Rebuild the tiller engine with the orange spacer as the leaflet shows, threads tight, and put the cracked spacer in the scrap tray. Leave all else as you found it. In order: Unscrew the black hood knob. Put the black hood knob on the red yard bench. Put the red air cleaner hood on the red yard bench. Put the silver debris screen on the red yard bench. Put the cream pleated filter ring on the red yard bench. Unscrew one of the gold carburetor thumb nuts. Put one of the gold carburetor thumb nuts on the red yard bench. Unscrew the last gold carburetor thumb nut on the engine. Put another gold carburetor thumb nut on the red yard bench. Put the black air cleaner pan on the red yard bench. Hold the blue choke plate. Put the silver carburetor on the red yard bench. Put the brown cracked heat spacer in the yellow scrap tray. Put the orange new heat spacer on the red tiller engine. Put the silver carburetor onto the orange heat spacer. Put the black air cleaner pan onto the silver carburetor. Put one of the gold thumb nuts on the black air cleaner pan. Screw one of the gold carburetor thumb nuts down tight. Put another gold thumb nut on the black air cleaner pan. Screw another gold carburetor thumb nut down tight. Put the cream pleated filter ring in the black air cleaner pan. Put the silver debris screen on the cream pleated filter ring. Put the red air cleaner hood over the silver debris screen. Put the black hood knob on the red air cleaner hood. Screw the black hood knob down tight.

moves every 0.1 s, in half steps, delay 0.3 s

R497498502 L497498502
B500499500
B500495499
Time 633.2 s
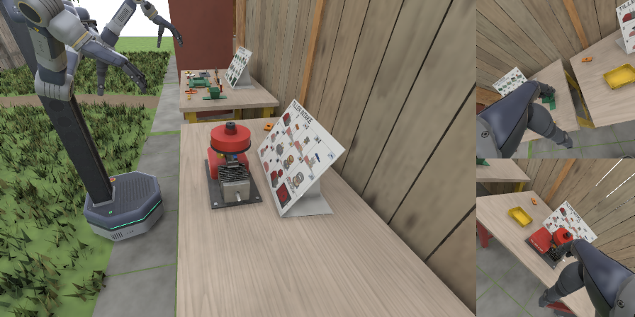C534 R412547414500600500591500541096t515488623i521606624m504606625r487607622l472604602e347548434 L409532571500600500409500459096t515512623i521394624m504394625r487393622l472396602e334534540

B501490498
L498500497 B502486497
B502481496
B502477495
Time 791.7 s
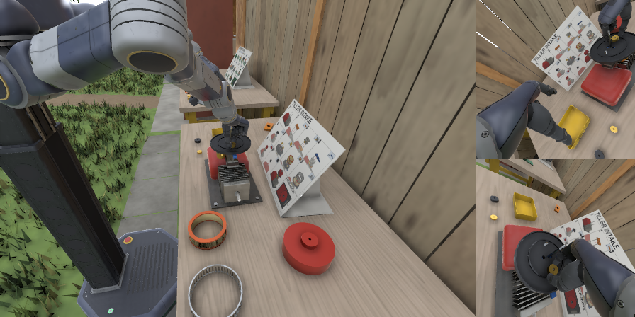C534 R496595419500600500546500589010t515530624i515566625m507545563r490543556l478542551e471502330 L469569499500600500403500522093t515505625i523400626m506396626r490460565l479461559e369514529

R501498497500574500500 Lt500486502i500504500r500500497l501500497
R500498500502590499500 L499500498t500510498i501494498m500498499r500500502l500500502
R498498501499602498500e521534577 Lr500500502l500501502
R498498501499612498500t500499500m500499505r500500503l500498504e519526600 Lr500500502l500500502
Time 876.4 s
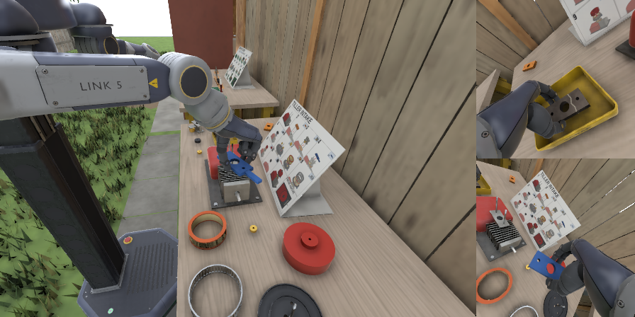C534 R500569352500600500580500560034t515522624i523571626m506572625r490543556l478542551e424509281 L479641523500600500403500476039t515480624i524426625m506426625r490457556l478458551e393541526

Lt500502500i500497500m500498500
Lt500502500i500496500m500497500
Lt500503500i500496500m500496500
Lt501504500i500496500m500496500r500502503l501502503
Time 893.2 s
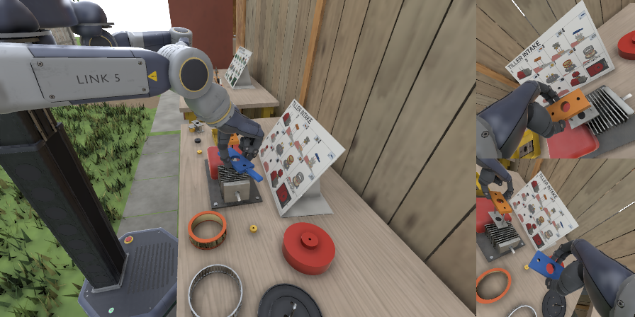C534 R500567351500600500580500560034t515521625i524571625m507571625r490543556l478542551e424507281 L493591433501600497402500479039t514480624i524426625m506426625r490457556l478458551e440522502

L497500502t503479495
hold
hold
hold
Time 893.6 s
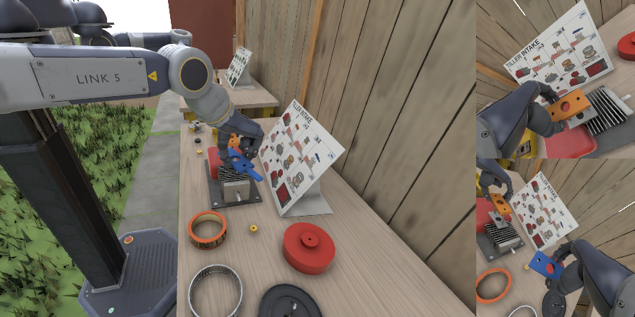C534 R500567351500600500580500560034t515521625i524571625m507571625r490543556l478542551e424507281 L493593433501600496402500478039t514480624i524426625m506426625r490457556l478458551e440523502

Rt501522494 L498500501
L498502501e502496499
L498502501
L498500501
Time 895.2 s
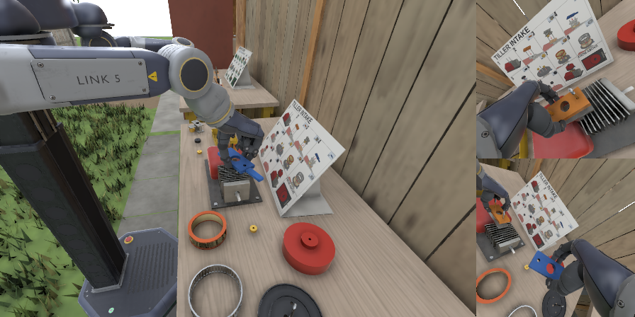C534 R501567351500600500580500560034t515521624i524571625m507571625r490543556l478542551e424508282 L493609433501600496402500479039t515480624i524426625m506426625r490457556l478458551e440531500

L497510502t500494499i500503499m500502499
Lt500501500i500499500m500499500
L498500501t500502500i500498500m500498500
L498500501t500503500i500497500m500497500
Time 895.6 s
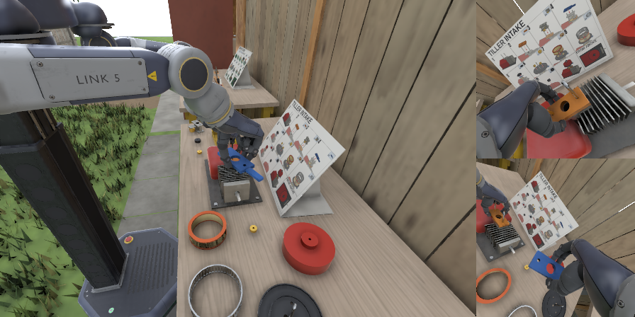C534 R500567351500600500580500560034t515521624i524571625m507571625r490543556l478542551e423508281 L493614433501600496402500478039t516480624i524426626m506426625r490457556l478458551e440535499

Lt500504500i500496500m500496500
Lt500508500i500492500m500492500r500502503l500502504
Lr500502506l500501503
Lr500500505l501502505
L498496501t500503500i500497500m500497500r500500502l500500503
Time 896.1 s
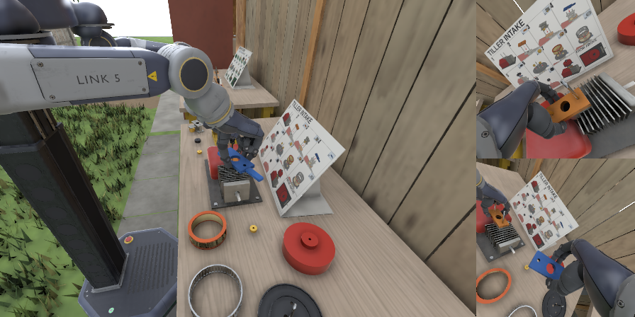C534 R500567352500600500580500560034t515521624i524571625m507571625r490543556l478542551e424508282 L493615433501600496402500478047t515484624i524422626m506422625r490457556l478458551e440535499

L498486501t500510500i500490500m500490500r500500502l500500503
L497472502t500517500i500486500m500483500r500500502l500500502
L497452502i500488500r500500502e502470506
L498434501i500492499r500500502l501500501e501458509
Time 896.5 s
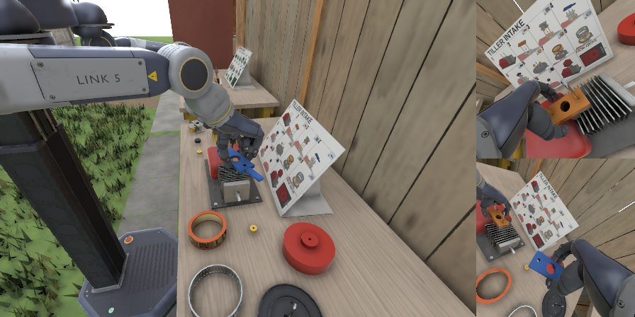C534 R500567352500600500580500560034t515521624i524571625m507571625r490543556l478542551e424508282 L493615433501600496402500478060t515491624i524415626m506416625r490458562l478460556e440535499

L498424501i500497500m500498500l501500501e500454507
L498422501e499454506
Rt503522495 L497430502r500501501l500501501
L494444506
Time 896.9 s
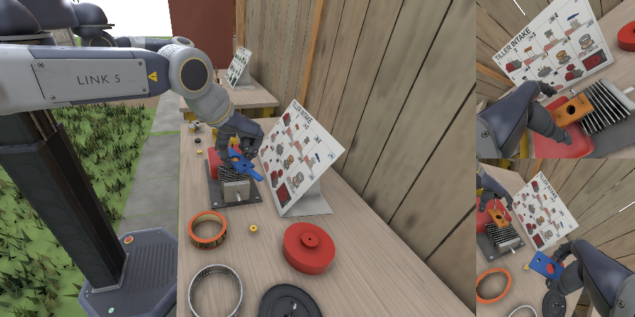C534 R500567352500600500580500560034t515521624i524571625m507571625r490543556l478542551e423508282 L493605433501600496402500478093t515508624i524400626m506399625r490459564l478460558e440529500

L486460523500498500500r500501501
L478472543e470476531
L467482567500496500500e450480549
L457492585502494499500e434488559
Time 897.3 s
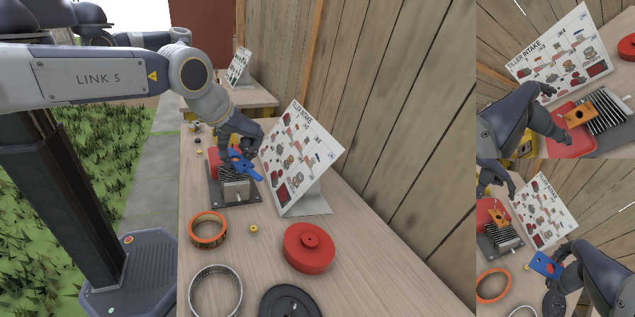C534 R500567351500600500580500560034t515521625i524571625m507571625r490543556l478542551e424508282 L493590434501600496402500478094t515508624i524399626m506399625r490460565l478461559e439521503

L452502592502492499500e423490561
L449514595502492499500e413494561
L450522596502492499500e409500551
L452530592502490499500e409504544
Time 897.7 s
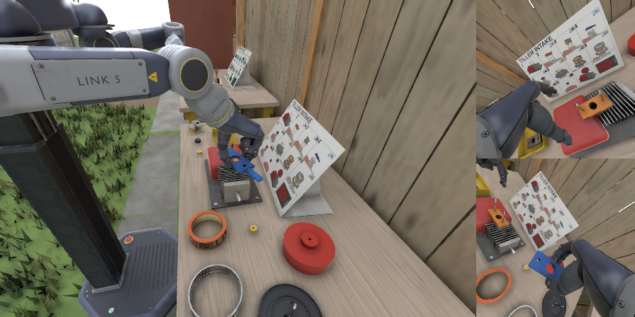C534 R500567351500600500580500560034t516521625i524571625m507571625r490543556l478542551e423508282 L486586447502600497403501475094t515508624i524399626m506399625r490460566l478461559e429517513

L454536591503490498500e410508537
L453538590503488498500e410510530
L452538588503488498500e410510522
L453540590503488498500e408510516
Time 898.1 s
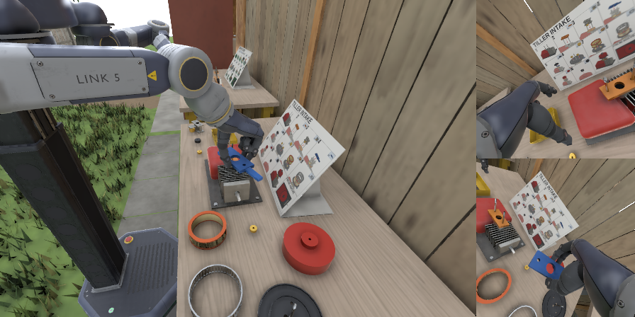C534 R500567352500600500580500560034t516521625i524571625m507571625r490543556l478542551e424508282 L476590468503600498405502469094t515508624i524399626m506399625r490460566l478461559e409516525

L453540590501488497500e412508507
L453540590501488497500
L454540591503488498500
L453540590503488498500e426514493
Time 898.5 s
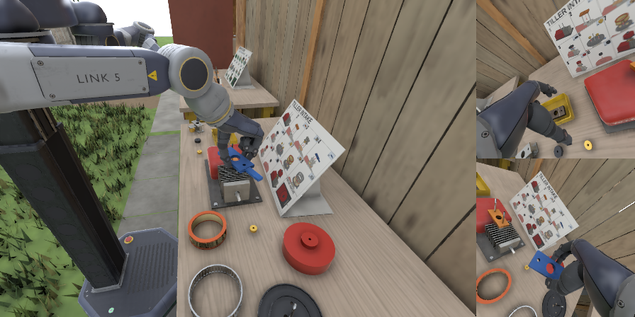C534 R500567352500600500580500560034t516521625i524571625m507571625r490543556l478542551e424508282 L466599488505600501408505461094t515508624i524399626m506399625r490460566l478461559e388519530

Re503504501 L453540590503488498500e434508490
L453538590503488498500e441508486
L453538590503490498500e445512485
L455540589502490499500e455516486
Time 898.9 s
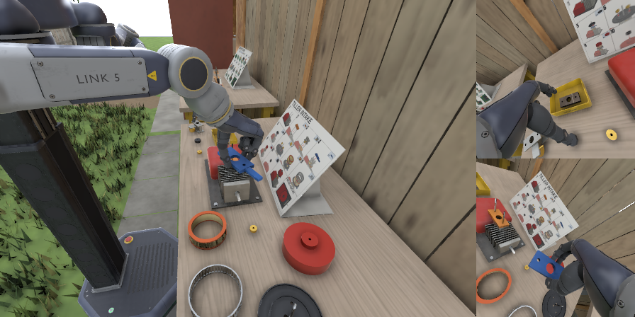C534 R500567352500600500580500560034t516521625i524571625m507571625r490543556l478542551e424508282 L456608508507600502412507453094t515508624i524399626m506399625r490460566l478461559e369521529

Rt501522494 L455540586502490499500e464514488
L456536583502492496500
L459534574502494499500
L466532562502494499500
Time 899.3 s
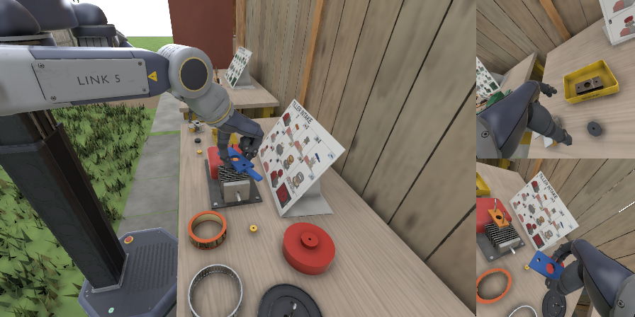C534 R500567352500600500580500560034t516521625i524571625m507571625r490543556l478542551e424509282 L446617528508600505416509446094t515508624i524399626m506399625r490460566l478461559e357524526

L475528550
L481526536502498499500
L488520522
L492516510
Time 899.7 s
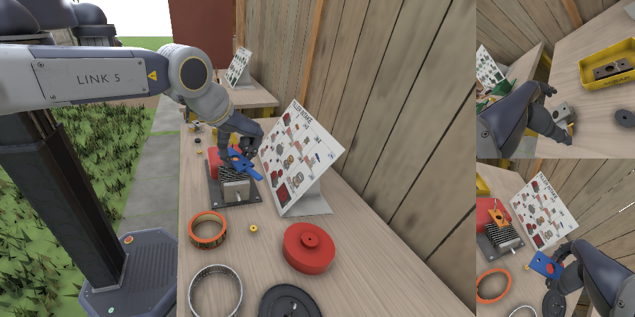C534 R500567352500600500580500560034t515522624i524571625m507571625r490543556l478542551e424508282 L438625545509599506419511442094t515508624i524399626m506399625r490460566l478461559e352528524

L496508505
L498504501
hold
hold
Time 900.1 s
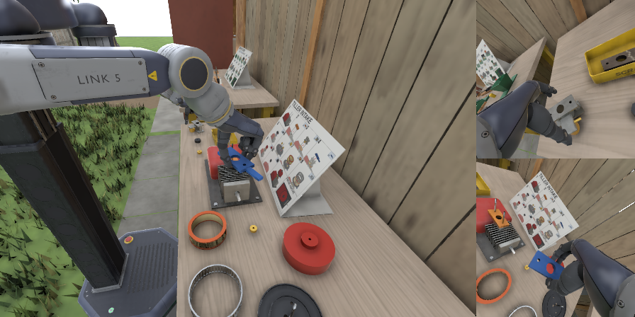C534 R500567352500600500580500560034t515522624i524571625m507571625r490543556l478542551e424508282 L435630551509599507420511441094t515508624i524399626m506399625r490460566l478461559e350532523

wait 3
L500498496
hold
L499498498
hold
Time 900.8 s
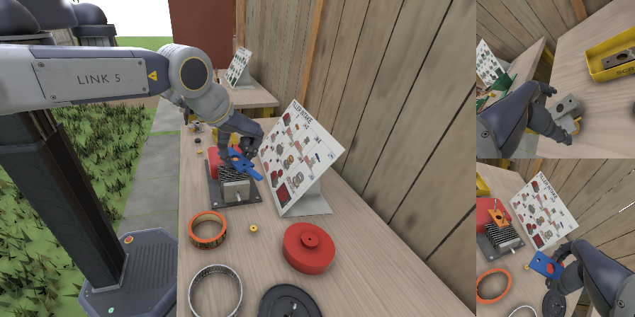C534 R500567352500600500580500560034t515522624i524571625m507571625r490543556l478542551e424508282 L435631551509599507420511441094t515508624i524399626m506399625r490460566l478461559e351533523

hold
L498508501500498500500
L497516499
L499522498
L500526500
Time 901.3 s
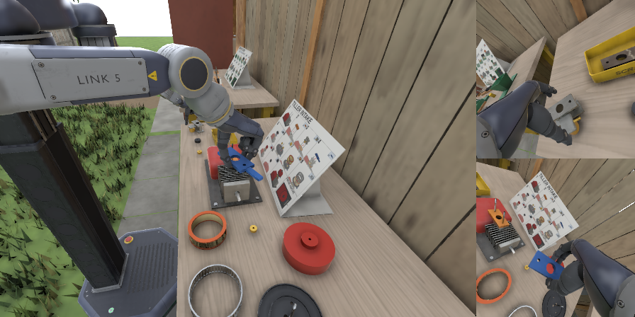C534 R500567352500600500580500560034t515522624i524571625m507571625r490543556l478542551e424508282 L436631550509599507420511441094t515508624i524399626m506399625r490460566l478461559e350533523

L500522500
L497516499t500496500i500503500m500505500
L497508499t500488500i500511500m500512500
Lm500512500
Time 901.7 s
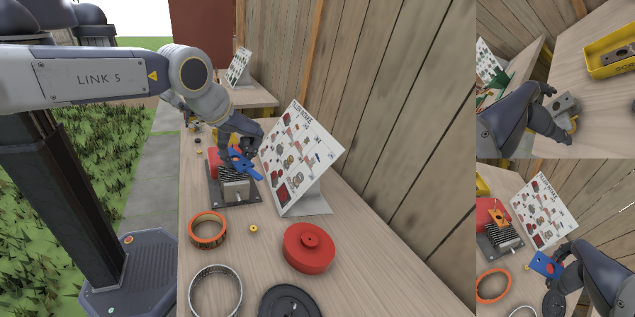C534 R500567352500600500580500560034t515522624i524571625m507571625r490543556l478542551e424508282 L436636551509599507421511440094t515508624i524399626m506399625r490460566l478461559e351538522

L497500499t500490499i500509499m500511500
Lt500498500i500499500m500502500
Lt500489501i499502501m500505500r500500498l501500498
Lt500479501i499506501m500508499r500500497
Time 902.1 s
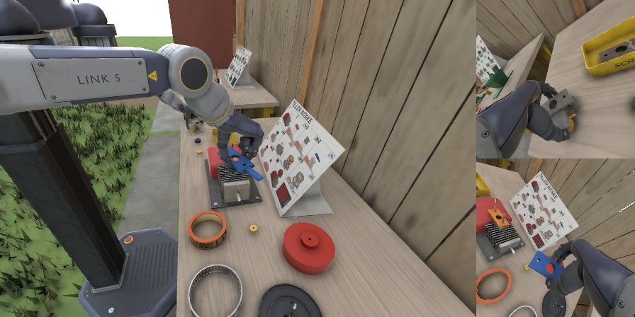C534 R500567352500600500580500560034t515522624i524571625m507571625r490543556l478542551e424508282 L436638551509599507421511440076t516499625i524408626m506408625r490460566l478461559e351540521

L500496500t501477500i499509500m500510499r500500497l501499497
L500486500t501477499i500510500m500512499r500500497
L501472497m500513499r500500497l501500498
L503454486t500478499r500500497l500500498e502454511
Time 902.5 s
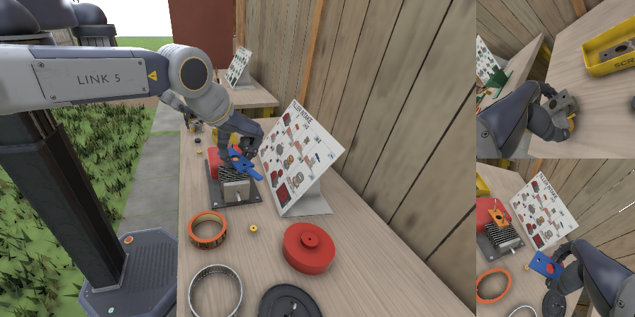C534 R500567352500600500580500560034t515522624i524571625m507571625r490543556l478542551e424508282 L435638550509599507421511440074t515498625i524409626m506409625r490460564l479461558e350540521

L509438470500502500500r500500497l500500498
L520430449500506500500
L529432431499506498500r500499497l500499498
L534438419499506498500
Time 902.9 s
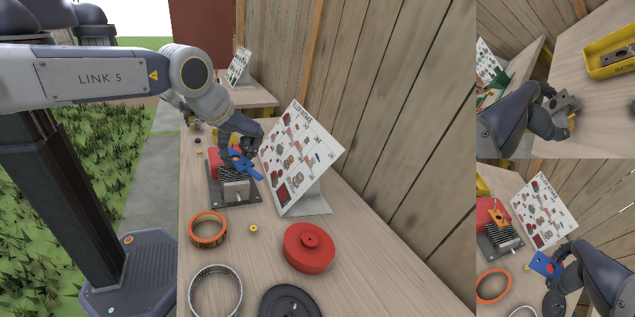C534 R500567352500600500580500560034t515522624i524571625m507571625r490543556l478542551e424508282 L436633550509599507421511440073t516497625i524409626m506409625r490460561l479460555e351535523

L536444412500508500500
L538450411500510500500r500499499l500499499e535480513
L539452409500510500500e541482516
L537454410500510500500e546488516
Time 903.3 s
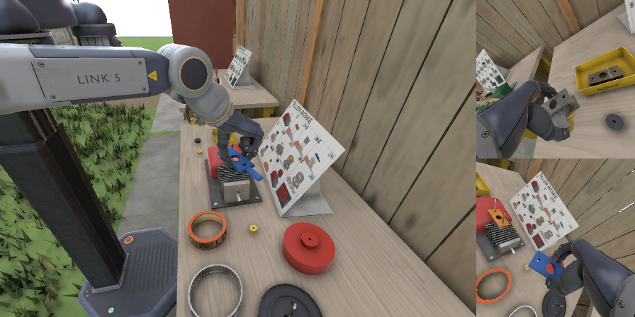C534 R500567352500600500580500560034t515522624i524571625m507571625r490543556l478542551e424508282 L442619536510599506418511443073t515497625i524409626m507409625r490459557l478459553e352525524

L537454410500510500500r499499499l500500499e553494516
L537454410500510500500e563498517
L538452407500512500500e571498514
L539452409500512500500e579500511
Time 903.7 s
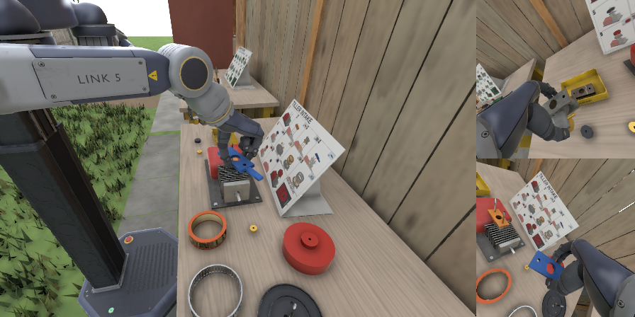C534 R500567352500600500580500560034t515522624i524571625m507571625r490543556l478542551e424508282 L451608516510599506414511450073t515497625i524409626m507409625r490459557l478458552e360522527

L539454409499512498500e588498508
L537454410499512498500e594498502
L537454410500512500500e601500494
Re504502502 L536454408500510500500e607496486
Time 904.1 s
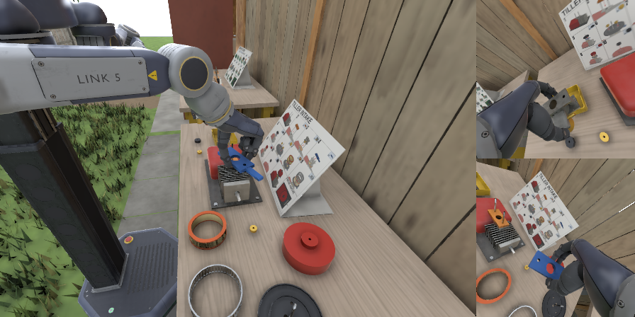C534 R500567352500600500580500560034t515522624i524571625m507571625r490543556l478542551e424508282 L459599496510599505410511457073t515497625i524409626m507409625r490458556l478459551e375522530

Re503504501 L538454407500510500500e611494476
L539454409500510500500e607490467
L539456409500510500500e603492460
L538462407499510498500e601494447
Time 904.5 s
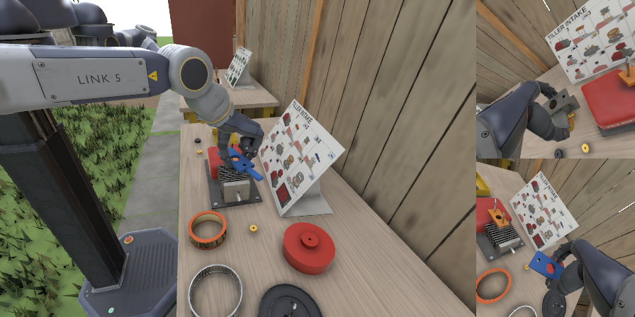C534 R500567352500600500580500560034t515522624i524571625m507571625r490543556l478542551e424508282 L468589475510599504407511465073t515497625i524409626m507409625r490458556l478459551e397521529

L538470404499510498500e597496440
L539480406500508500500e591502434
L539490409500508500500e583506425
L534496419e567508433
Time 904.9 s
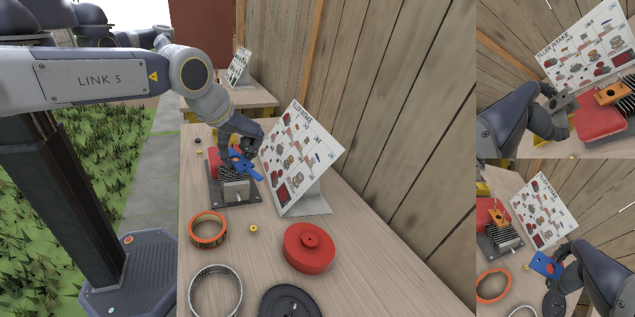C534 R500567352500600500580500560034t515522624i524571625m507571625r490543556l478542551e424508281 L477580455510599503405511472073t515497625i524409626m507409625r490458556l478459551e420519519

L527502431499504498500e552508440
L520510447499504498500e538510452
L514516463t501478499r500499500
L507518481
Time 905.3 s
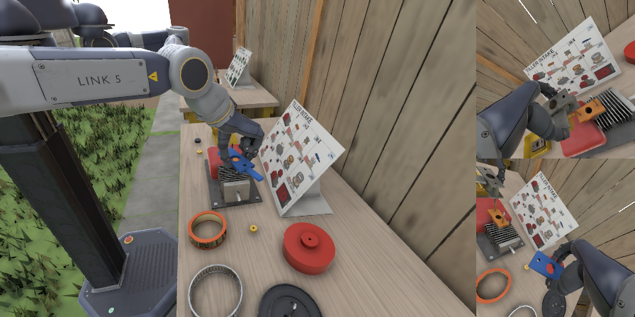C534 R501567351500600500580500560034t515522624i524571625m507571625r490543556l478542551e424509281 L486578435510599503403511477073t515497625i524409626m507409625r490458556l478459551e438520504

L501514494
L498510501
L497504502
hold
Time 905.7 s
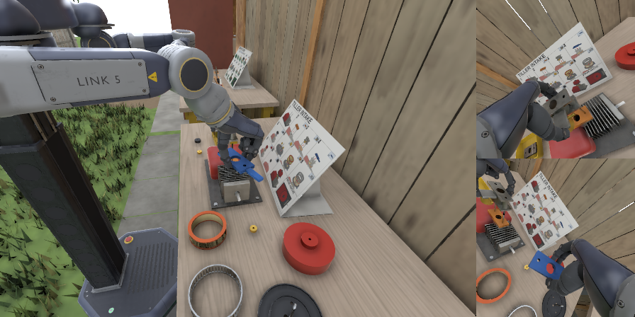C534 R500567351500600500580500560034t515522624i524571625m507571625r490543556l478542551e423509281 L489581425511599502403511479073t516497625i524409626m507409625r490457556l478459551e444523496

hold
hold
hold
L496496505
hold
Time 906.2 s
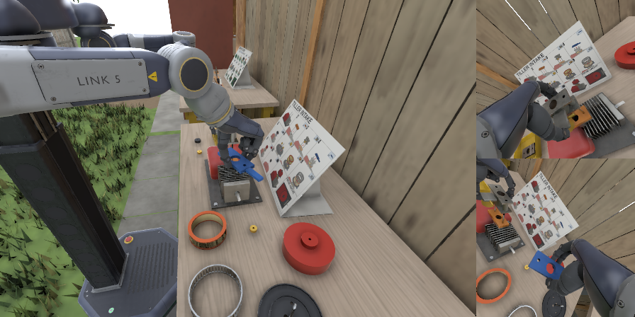C534 R500567351500600500580500560034t515522624i524571625m507571625r490543556l478542551e423509281 L490583425511599502403511479073t516497625i524409626m507409625r490457556l478459551e444524496

hold
Rt503522494
hold
L498498501502500499500
L497498499508498497500
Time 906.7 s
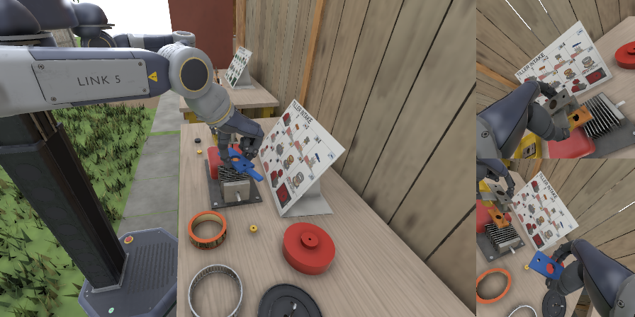C534 R500567352500600500580500560034t515522624i524571625m507571625r490543556l478542551e423509281 L489583426511599502403511479073t516497625i524409626m507409625r490457556l478459551e444524496

L497500499512498497500
L498504497509498499500
L497508499
L497506502
